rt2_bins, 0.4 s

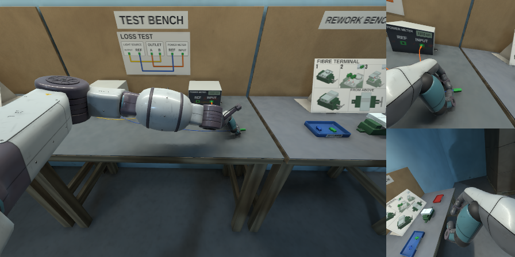R 758 -402 284, 70 33 -64, 43 -91 0, 9, tips 24 37 133, 26 79 135, 9 54 92. L 896 155 0, 37 -56 -74, -83 -56 1, 0, tips 25 -47 133, 28 -68 136, 9 -54 85. Base. Camera 254 43 447, 71 40 -58, 49 -87 0

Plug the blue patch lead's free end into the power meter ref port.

0 128 128 128 128 128 128 235 128 128 128 128 128 128 128 128 128 128 132 146 128 127 143 255 128 128 129 128 128 128 128 127 126 128 128 128
